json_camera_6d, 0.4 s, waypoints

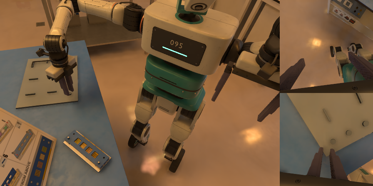R -337 -11 896, -7 68 73, 43 -64 63, 20. L 297 40 575, -7 67 74, -86 -42 29, 128. Base. Camera 745, 7 -67 -74
{"right": {"position": [-0.337, -0.011, 0.896], "rotation": [-0.899, -0.362, 0.248, 0.433, -0.640, 0.634], "gripper": 0.020}, "left": {"position": [0.297, 0.040, 0.575], "rotation": [-0.506, 0.613, -0.607, -0.859, -0.419, 0.293], "gripper": 0.128}, "base": [0.000, 0.000, 0.000]}

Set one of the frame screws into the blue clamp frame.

{"right": {"position": [-0.399, -0.110, 0.981], "rotation": [-0.934, -0.306, 0.185, 0.350, -0.672, 0.653], "gripper": 0.020}, "left": {"position": [0.297, 0.040, 0.575], "rotation": [-0.506, 0.612, -0.607, -0.859, -0.418, 0.294], "gripper": 0.128}, "base": [0.000, 0.000, 0.000]}
